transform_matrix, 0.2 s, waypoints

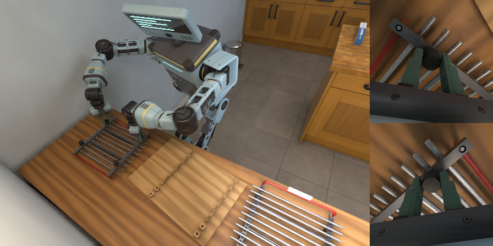R 562 -211 882, 0 0 -100, -97 25 0, 26. L 486 58 882, 0 0 -100, 72 69 0, 26. Base. Camera 765 837 1754, -43 -55 -71, -74 67 -8
right matrix: -0.250 -0.968 -0.001 0.562 -0.968 0.250 -0.004 -0.211 0.004 0.000 -1.000 0.882; gripper: 0.026
left matrix: -0.689 0.725 -0.002 0.486 0.725 0.689 0.001 0.058 0.002 -0.001 -1.000 0.882; gripper: 0.026
base: 0.000 0.000 0.000

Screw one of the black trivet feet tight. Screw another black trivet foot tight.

right matrix: -0.436 -0.900 -0.002 0.562 -0.900 0.436 -0.003 -0.211 0.003 0.000 -1.000 0.882; gripper: 0.000
left matrix: -0.534 0.845 -0.006 0.486 0.845 0.534 -0.006 0.058 -0.002 -0.008 -1.000 0.883; gripper: 0.000
